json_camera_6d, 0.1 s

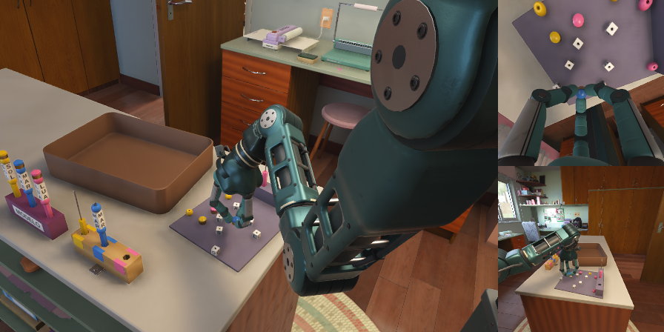R -28 113 793, -6 83 56, 100 7 1, 13, tips 0 -14 152, 13 8 152, -13 7 152. Base. Camera 614, 6 -83 -56
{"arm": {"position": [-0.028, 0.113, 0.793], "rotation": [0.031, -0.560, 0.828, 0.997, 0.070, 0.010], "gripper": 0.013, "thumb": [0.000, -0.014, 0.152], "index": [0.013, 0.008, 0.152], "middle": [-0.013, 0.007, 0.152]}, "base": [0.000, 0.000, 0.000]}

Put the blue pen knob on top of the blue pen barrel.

{"arm": {"position": [-0.027, 0.095, 0.781], "rotation": [0.031, -0.559, 0.829, 0.998, 0.069, 0.010], "gripper": 0.000, "thumb": [0.000, -0.006, 0.148], "index": [0.003, 0.002, 0.146], "middle": [-0.003, 0.002, 0.147]}, "base": [0.000, 0.000, 0.000]}
